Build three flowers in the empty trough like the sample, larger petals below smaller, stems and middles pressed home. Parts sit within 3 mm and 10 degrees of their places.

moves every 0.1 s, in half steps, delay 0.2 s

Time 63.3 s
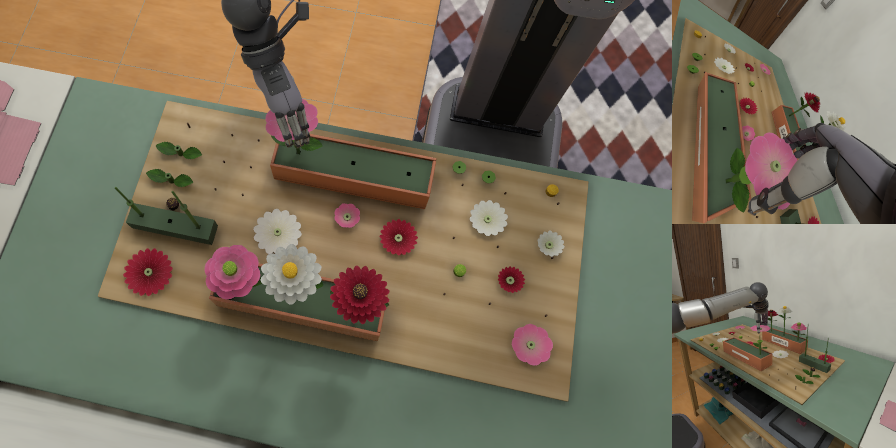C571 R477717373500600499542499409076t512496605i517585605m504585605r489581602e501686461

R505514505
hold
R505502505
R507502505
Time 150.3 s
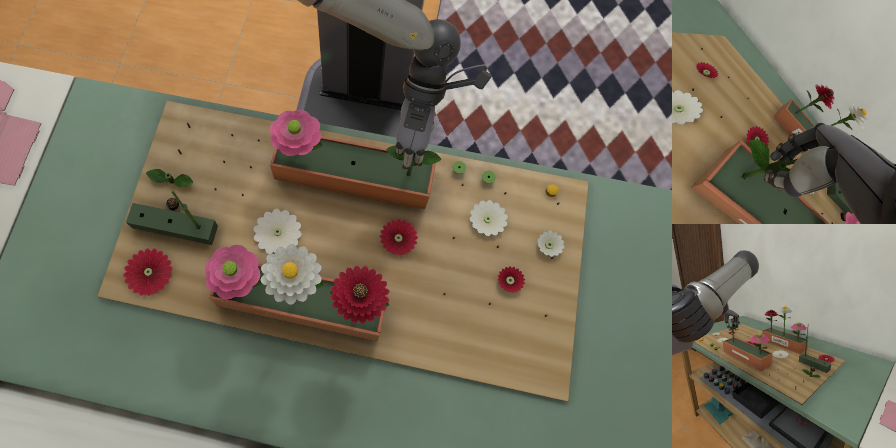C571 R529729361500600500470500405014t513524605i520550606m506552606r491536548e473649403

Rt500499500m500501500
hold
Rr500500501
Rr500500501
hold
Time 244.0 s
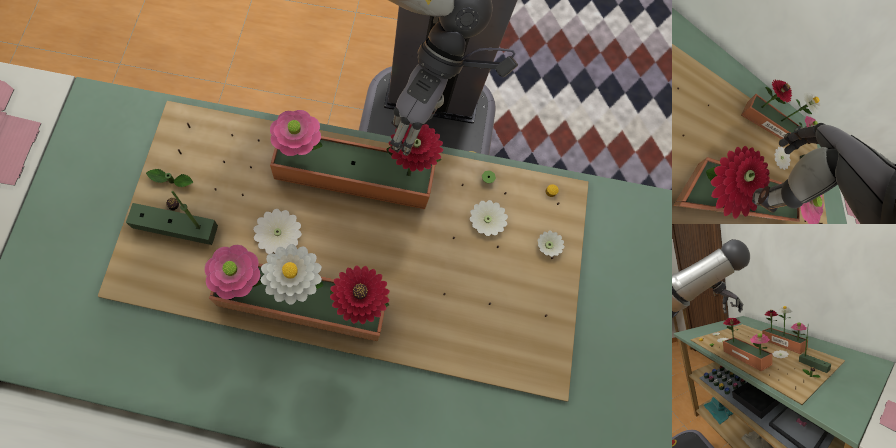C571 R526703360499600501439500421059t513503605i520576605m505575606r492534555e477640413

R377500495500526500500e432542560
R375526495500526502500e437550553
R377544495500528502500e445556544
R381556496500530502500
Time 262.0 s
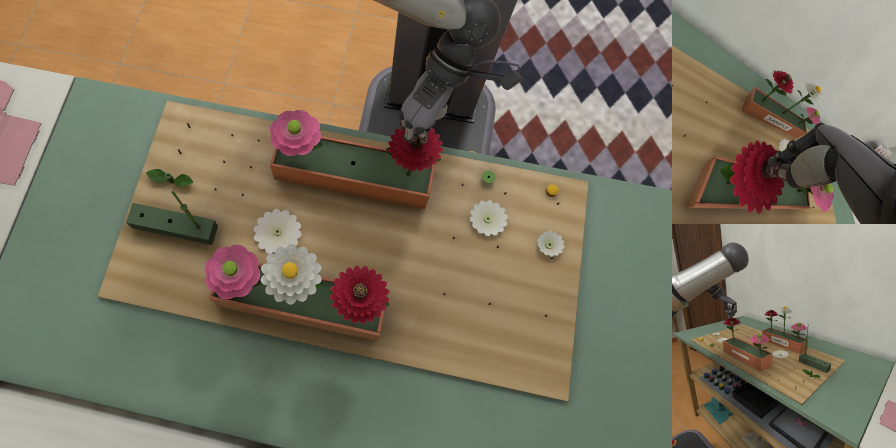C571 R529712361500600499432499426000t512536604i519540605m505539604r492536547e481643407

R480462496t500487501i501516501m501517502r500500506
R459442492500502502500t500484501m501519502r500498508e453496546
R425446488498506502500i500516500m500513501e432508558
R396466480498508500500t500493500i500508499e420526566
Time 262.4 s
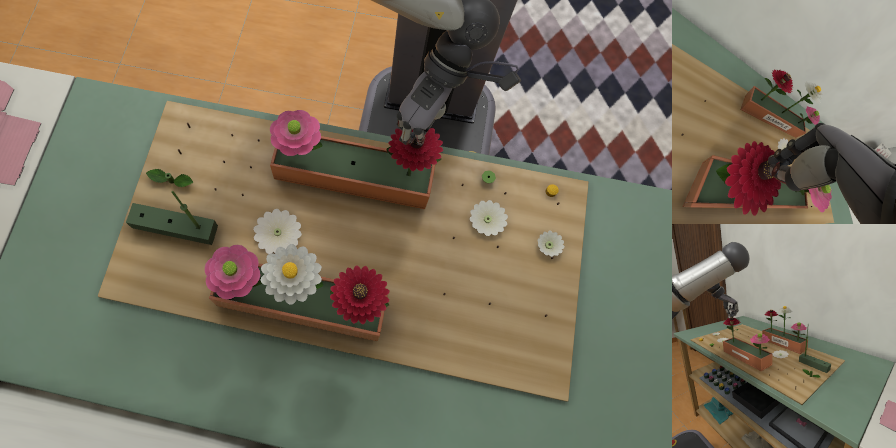C571 R528710361500600500432500426001t513532604i520546607m505547604r492535550e481642408

R375486474500510500500e420536568
R369496471500510500500e426542567
R369498471500510502500e437542561
R369500473500510502500e447542555
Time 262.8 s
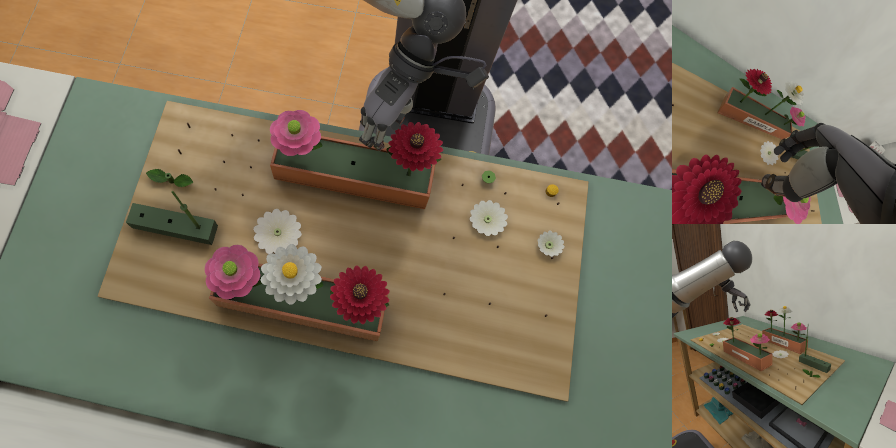C571 R512703357500600500429500429027t513520605i520559605m505560605r492534556e470643418

R369500473500512502500e457540547
R369500473500512500500e464538540
R369498471500512500500e472536531
R369498471500512500500
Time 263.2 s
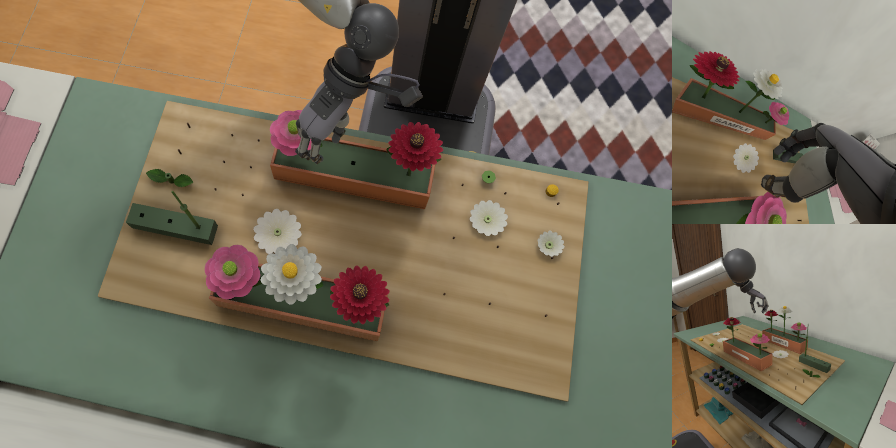C571 R489702352500600500425500434028t513519605i520559605m505560605r492534556e461649428

R369498473500512502500
R369498473498512502500
R369498473498512502500
R371500473500510502500
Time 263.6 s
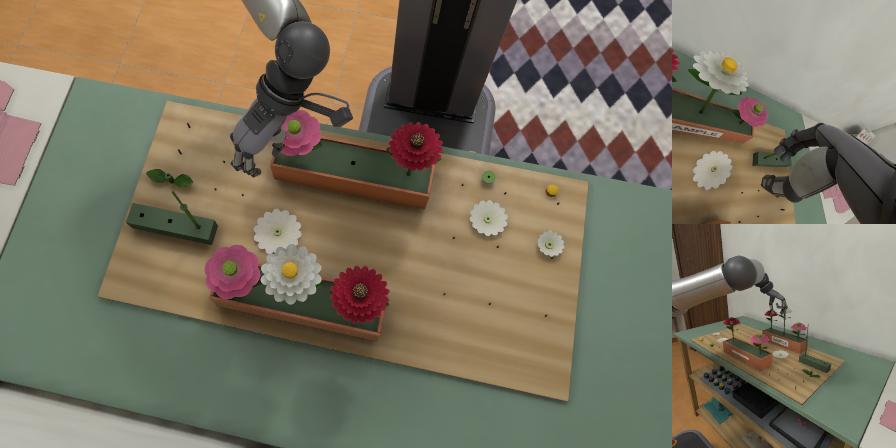C571 R465702346500600501421500439028t513519605i520559605m505560605r492534556e457653433

R379502475500508502500e503520472
R392504478500506502500e504524466
R421512485e504522466
R452520493498504500500
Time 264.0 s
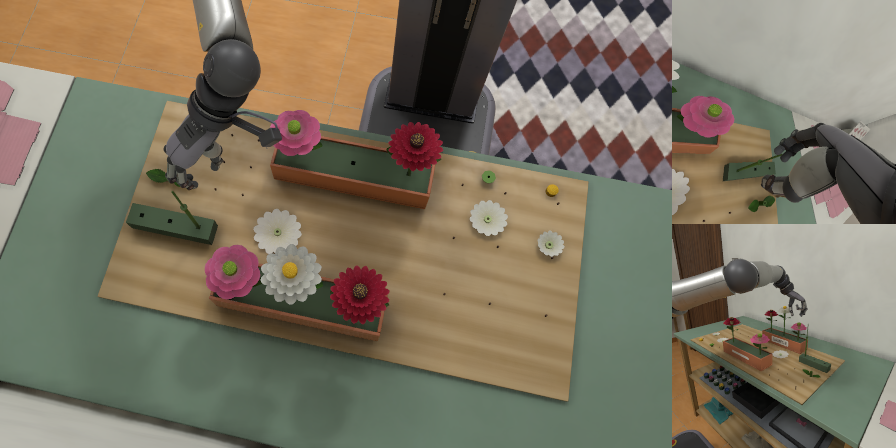C571 R442702341500600501417500444028t513519605i520559605m505560605r492534556e457655432

R480520498
R496514501
R502508502500500502500
hold
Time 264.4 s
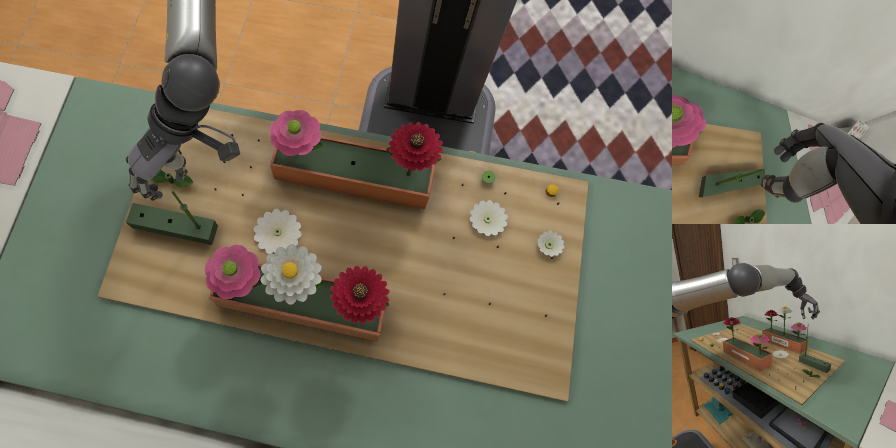C571 R431704338500600500416500446028t513519605i520559605m505560605r492534556e457657429

hold
hold
hold
hold
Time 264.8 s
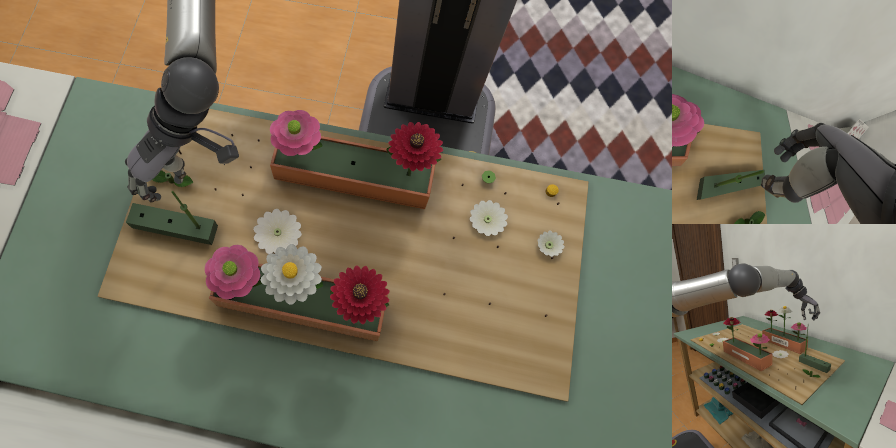C571 R431705338499600500416499446028t513519605i520559605m505560605r492534556e457658429

R505500505
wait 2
R507516505
R507536505
R507560505
R505578505
R505590505
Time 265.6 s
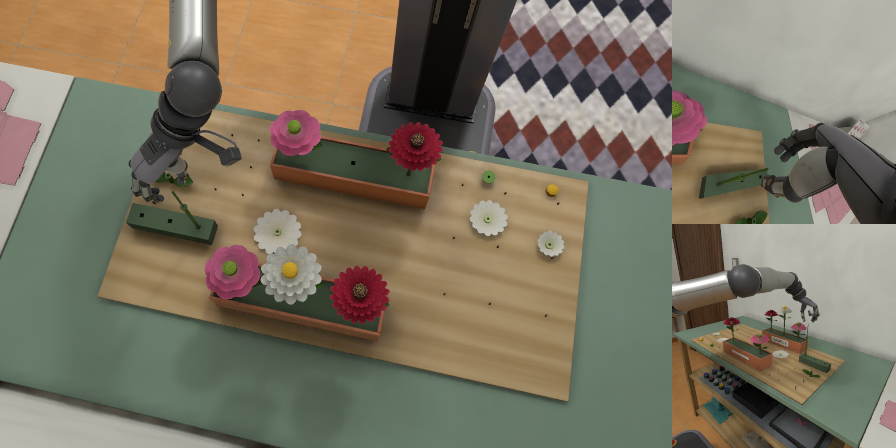C571 R431709338499600500416499446028t513519605i520559605m505560605r492534556e457658429

R505594505
R505582505e503536474
R505562505e502534478
R505538505
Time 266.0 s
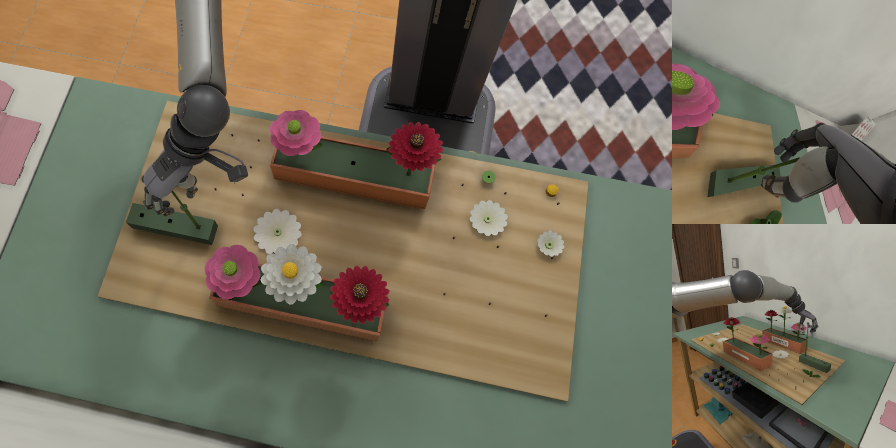C571 R431723338499600500416499446028t513519605i520559605m505560605r492534556e456662428

R505520505
hold
hold
hold
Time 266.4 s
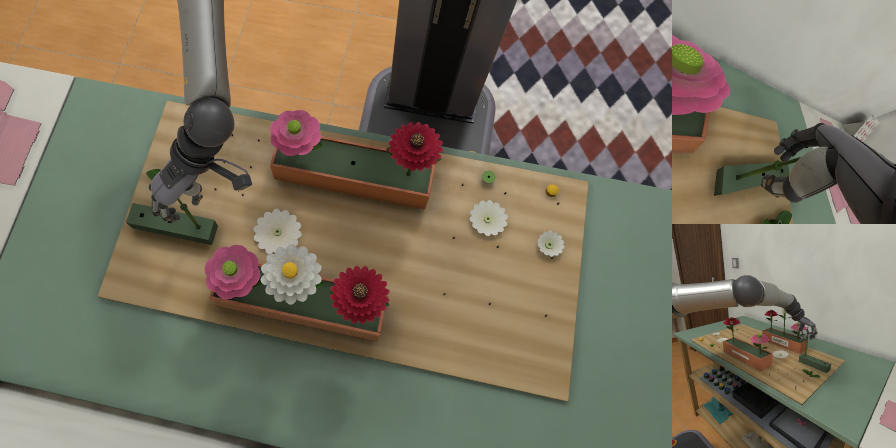C571 R431730339499600500416499446028t513519605i520559605m505560605r492534556e456665427

Rt500505500i500496500m500495500
Rt500506500i500495500
Rt500506500i500495500m500494500
Rt500505500i500495500m500494500
Rt500504500i500495500m500494500
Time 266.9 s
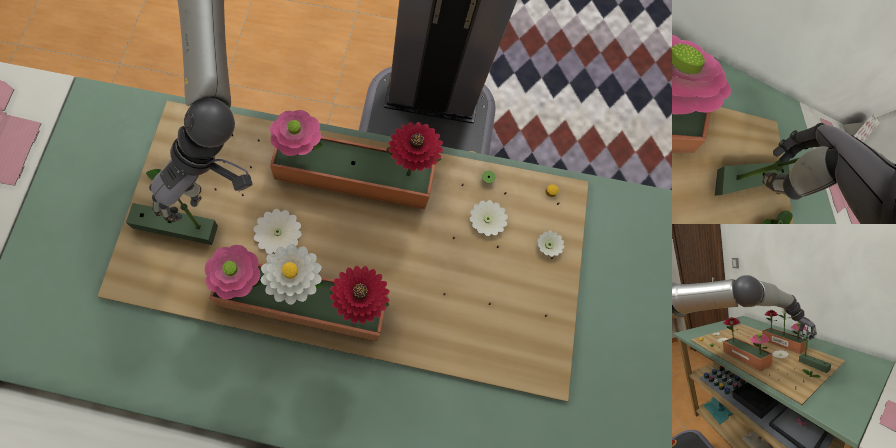C571 R431730338499600500416499446019t513524605i520556605m505556606r492534556e456665427

Rt500504500i500495500m500494500
Rt500505500i500495500m500494500
Rt500505500i500495500m500494500
Rt499500500i500495500m500499499
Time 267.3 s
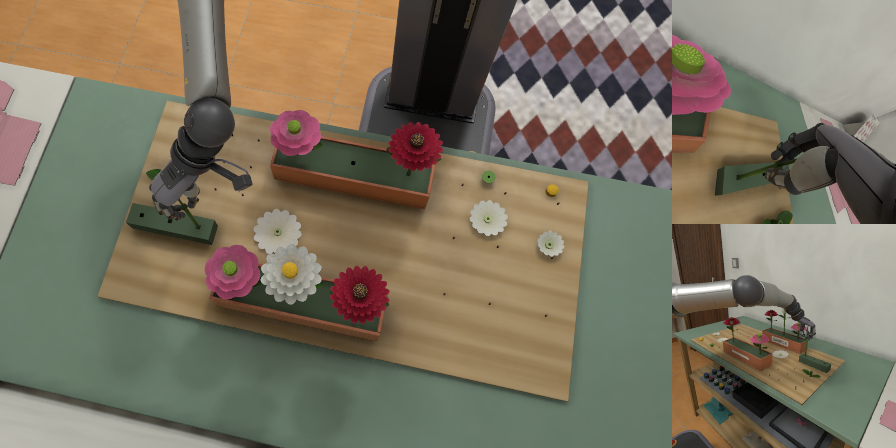C571 R431730338499600500416499446008t513529605i520550605m505548606r492534556e456665427

Ri500494500
Rt500506498i499499499m500496498
Rt501511497i499498498m499493498r500500498
Rt502513496i499498498m499493498
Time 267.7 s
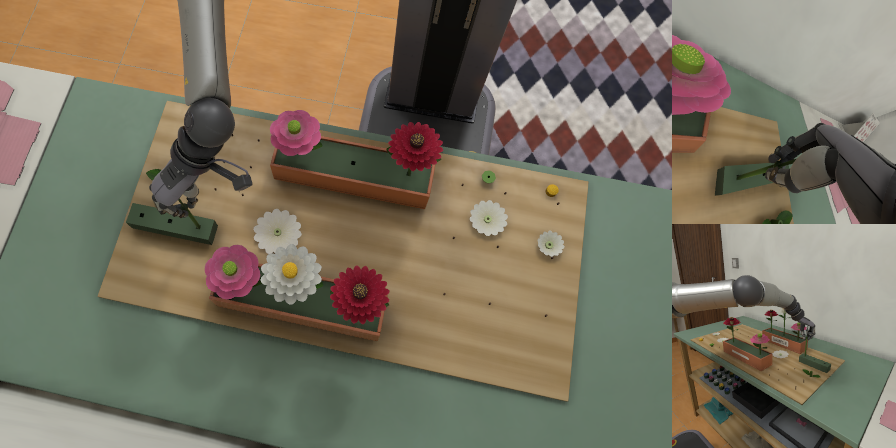C571 R431730338499600500416499446004t512529605i521544606m506547606r492534556e456665427

Rt501509497r500500497
Rm500496498
Ri499498499m500495497r500500498
R504496503r500500498
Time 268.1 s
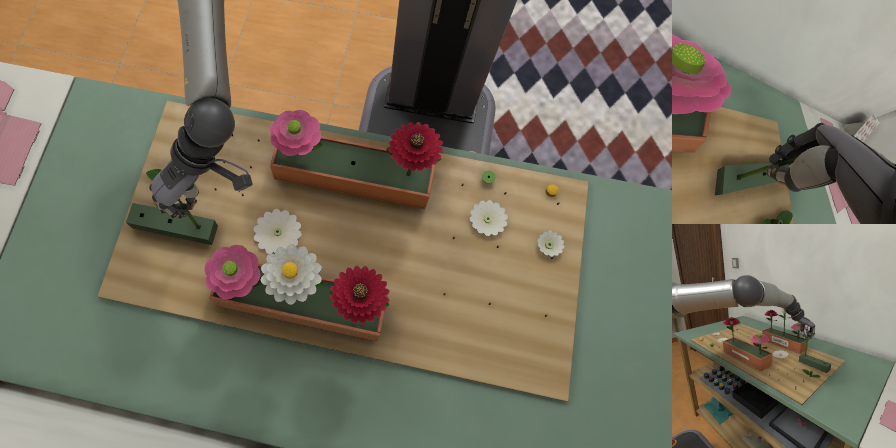C571 R431730339499600500416499446000t514532604i520544605m505545606r492534553e456665427

R504488503
R503478505m500496498r500500498
R505464505
R505452505r500501498
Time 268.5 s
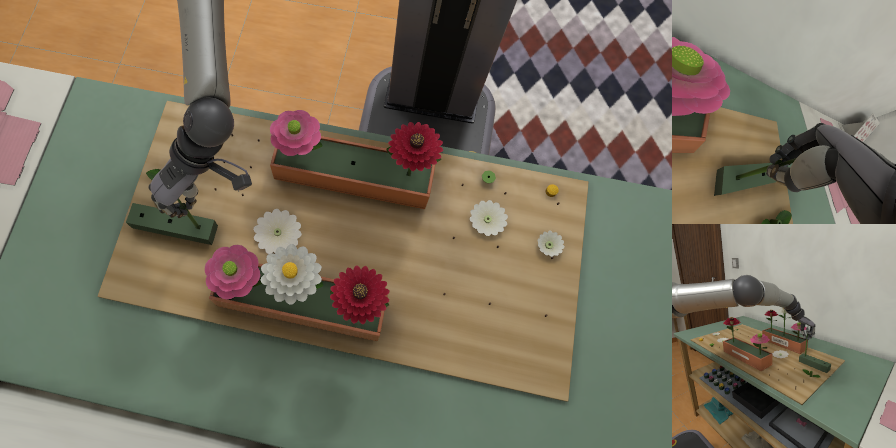C571 R431729338499600500416499446000t514532604i520545605m505544605r492534551e456665427

R506440503
R507428503
R515416507
R526408513r500501499
